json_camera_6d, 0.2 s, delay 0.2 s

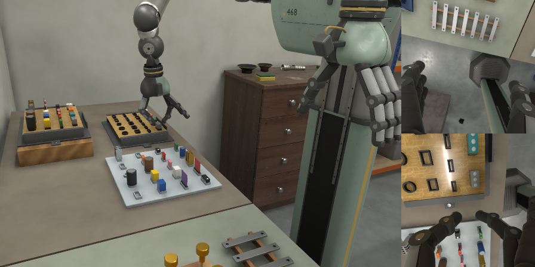R -139 -45 1073, 4 92 40, 91 -20 37, 21, tips 0 -19 144, 23 93 137, 0 19 146, -23 93 137. L 223 -25 519, -3 93 36, -55 -32 77, 126, tips 0 76 145, 23 -74 147, 0 -74 147, -23 -74 147. Base. Camera 433, 3 -93 -37
{"right": {"position": [-0.139, -0.045, 1.073], "rotation": [-0.415, -0.349, 0.840, 0.909, -0.195, 0.368], "gripper": 0.021, "thumb": [0.000, -0.019, 0.144], "index": [0.023, 0.093, 0.137], "middle": [0.000, 0.019, 0.146], "ring": [-0.023, 0.093, 0.137]}, "left": {"position": [0.223, -0.025, 0.519], "rotation": [-0.836, 0.179, -0.519, -0.548, -0.316, 0.774], "gripper": 0.126, "thumb": [0.000, 0.076, 0.145], "index": [0.023, -0.074, 0.147], "middle": [0.000, -0.074, 0.147], "ring": [-0.023, -0.074, 0.147]}, "base": [0.000, 0.000, 0.000]}

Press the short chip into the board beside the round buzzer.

{"right": {"position": [-0.131, 0.003, 1.004], "rotation": [-0.416, -0.350, 0.840, 0.909, -0.195, 0.369], "gripper": 0.025, "thumb": [0.000, -0.022, 0.145], "index": [0.023, 0.104, 0.128], "middle": [0.000, 0.019, 0.146], "ring": [-0.023, 0.100, 0.131]}, "left": {"position": [0.223, -0.024, 0.519], "rotation": [-0.836, 0.179, -0.519, -0.549, -0.316, 0.774], "gripper": 0.126, "thumb": [0.000, 0.076, 0.145], "index": [0.023, -0.074, 0.147], "middle": [0.000, -0.074, 0.147], "ring": [-0.023, -0.074, 0.147]}, "base": [0.000, 0.000, 0.000]}
